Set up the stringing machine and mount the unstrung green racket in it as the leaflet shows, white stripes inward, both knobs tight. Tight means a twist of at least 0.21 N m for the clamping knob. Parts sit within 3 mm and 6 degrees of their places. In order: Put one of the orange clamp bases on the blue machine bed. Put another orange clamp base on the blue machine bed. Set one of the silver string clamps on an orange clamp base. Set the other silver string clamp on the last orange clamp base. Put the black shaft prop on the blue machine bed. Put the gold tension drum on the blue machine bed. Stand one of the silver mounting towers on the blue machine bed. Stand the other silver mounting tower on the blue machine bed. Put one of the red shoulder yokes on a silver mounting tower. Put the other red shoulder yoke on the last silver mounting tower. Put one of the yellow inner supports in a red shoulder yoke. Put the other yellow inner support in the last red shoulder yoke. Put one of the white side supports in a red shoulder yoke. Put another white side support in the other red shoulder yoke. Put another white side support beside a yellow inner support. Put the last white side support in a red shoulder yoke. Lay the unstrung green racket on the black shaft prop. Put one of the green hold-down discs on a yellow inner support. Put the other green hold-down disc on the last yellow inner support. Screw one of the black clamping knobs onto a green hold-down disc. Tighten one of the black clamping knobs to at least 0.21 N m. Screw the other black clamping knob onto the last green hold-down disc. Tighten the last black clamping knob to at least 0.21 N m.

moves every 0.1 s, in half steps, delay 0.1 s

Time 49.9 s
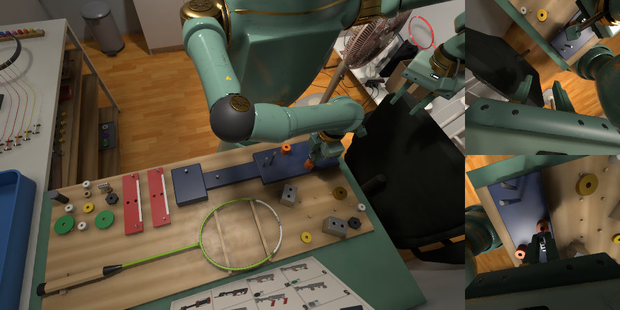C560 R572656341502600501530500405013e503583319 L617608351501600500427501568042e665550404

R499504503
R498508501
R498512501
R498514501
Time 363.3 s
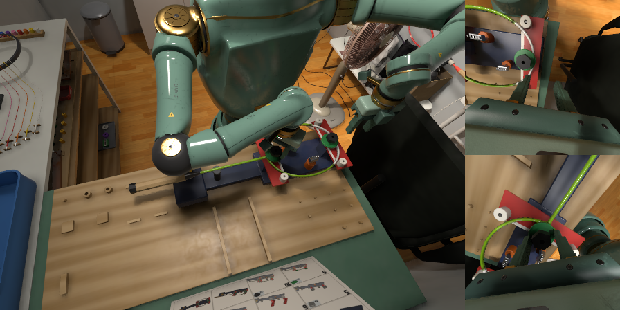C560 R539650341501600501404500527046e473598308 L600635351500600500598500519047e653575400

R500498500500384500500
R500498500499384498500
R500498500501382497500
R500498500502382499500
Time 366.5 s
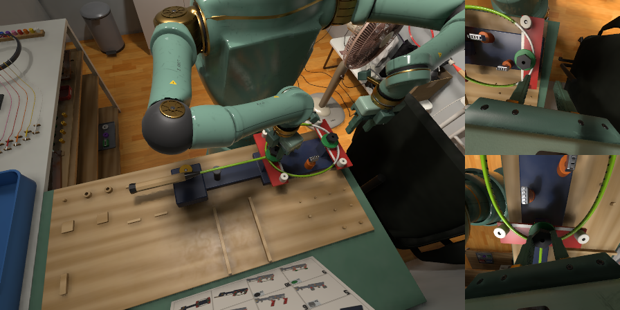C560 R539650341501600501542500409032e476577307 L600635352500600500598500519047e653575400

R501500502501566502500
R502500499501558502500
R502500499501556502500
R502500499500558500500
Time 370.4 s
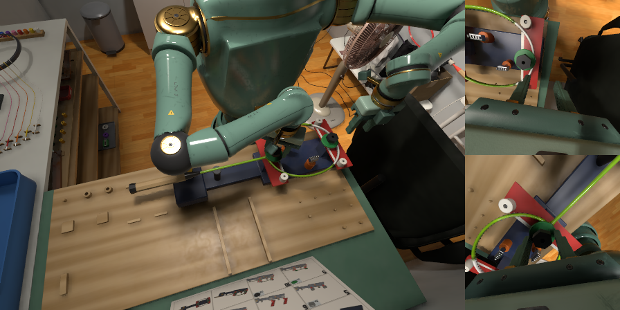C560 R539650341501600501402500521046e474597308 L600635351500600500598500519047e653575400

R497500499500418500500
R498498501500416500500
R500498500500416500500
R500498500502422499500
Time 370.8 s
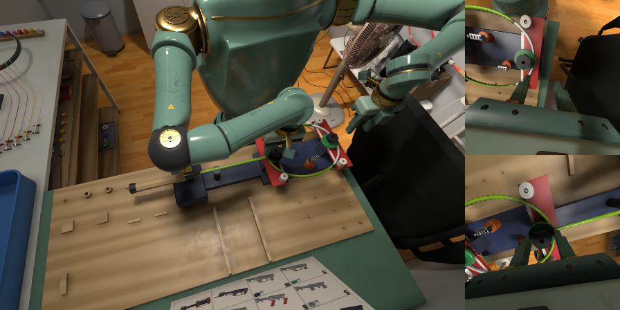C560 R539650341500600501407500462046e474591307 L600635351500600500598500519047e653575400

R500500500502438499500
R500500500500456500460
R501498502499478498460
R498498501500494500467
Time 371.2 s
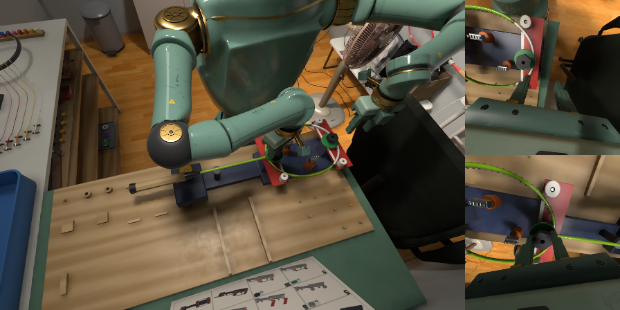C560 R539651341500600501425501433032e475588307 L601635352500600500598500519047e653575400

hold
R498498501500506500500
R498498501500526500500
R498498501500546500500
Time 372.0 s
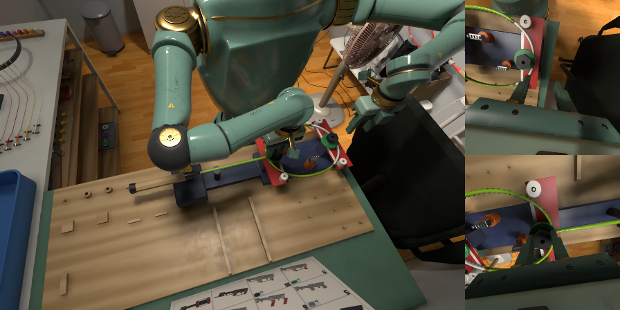C560 R539651341501600501403501475032e474592307 L601635351500600500598500519047e653575400

R497498502499542503500
R498498501501528502500
R498498501500498500500
hold
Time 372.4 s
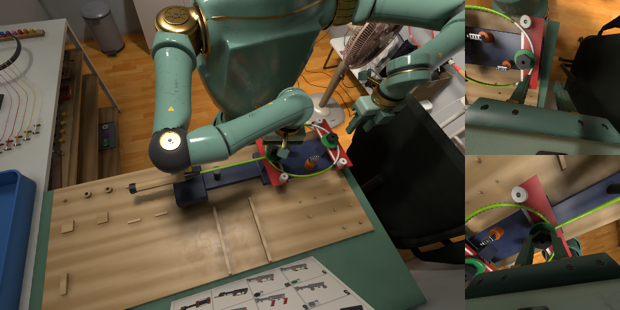C560 R539651341501600501400501493032e474594307 L600635352500600500598500519047e653575400

hold
hold
hold
R498498501500506500500
R498498501500512500500
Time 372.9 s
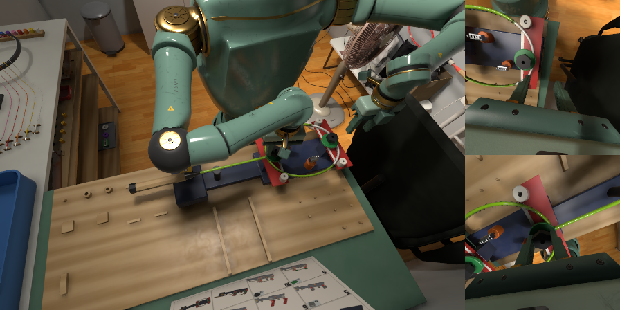C560 R539651341501600501400501491032e474594307 L600635351500600500598500519047e653575400

R498498501500512500500
hold
hold
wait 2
R498498501500502500515
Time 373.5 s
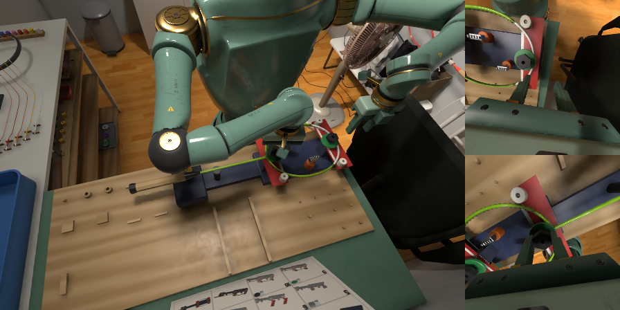C560 R539651341501600501400501495032e473594307 L600635351500600500598500519047e653575400

hold
hold
R501500502500502500500
R500484500
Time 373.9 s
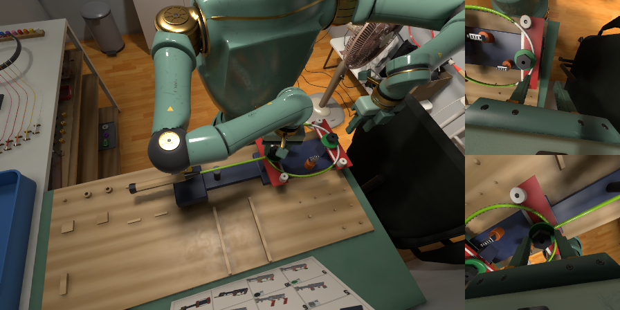C560 R539650341501600501400501496047e473594307 L600635351500600500598500519047e653575400

R497456499
R482434489
R456428472
R432436454
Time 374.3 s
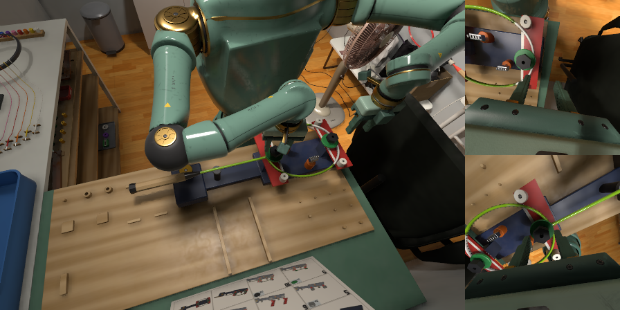C560 R537641339501600501400501496047e468587306 L601635352500600500598500519047e653575400

R416450442
R409464437
R406474437
R415488445
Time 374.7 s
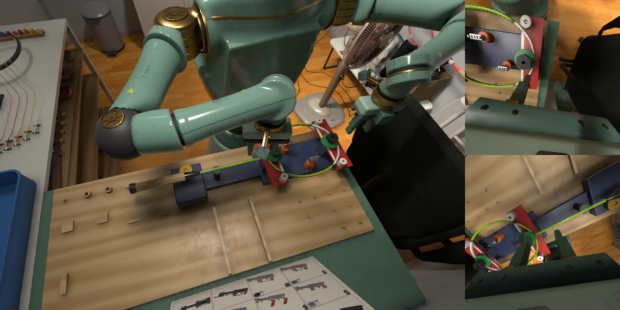C560 R520631327501600501400501496047e445581310 L600635351500600500598500519047e653575400

R434504457
R458512471498500501500
R477510483
R490504494
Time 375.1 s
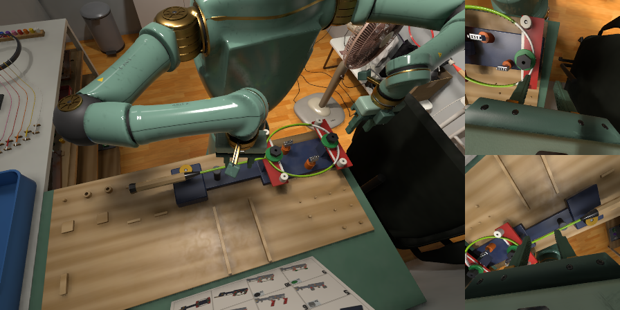C560 R508632318501600500400501496047e434581315 L600635351500600500598500519047e653575400

hold
R500500500
hold
hold
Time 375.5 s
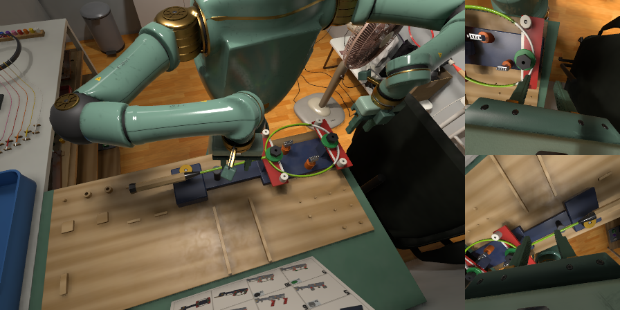C560 R507632318501600500400501497047e434581315 L600635351500600500598500519047e653575400

hold
hold
hold
hold
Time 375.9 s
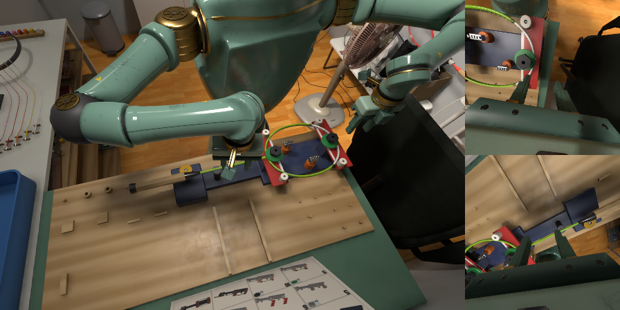C560 R507633318501600500400501497047e434581315 L600635351500600500598500519047e653575400

hold
hold
hold
hold
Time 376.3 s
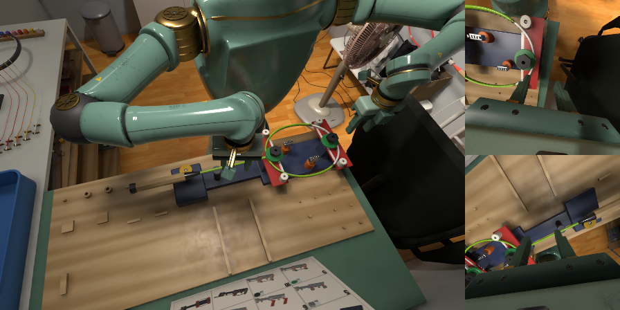C560 R507633318501600500400501497047e434581315 L600635351500600500598500519047e653575400

done
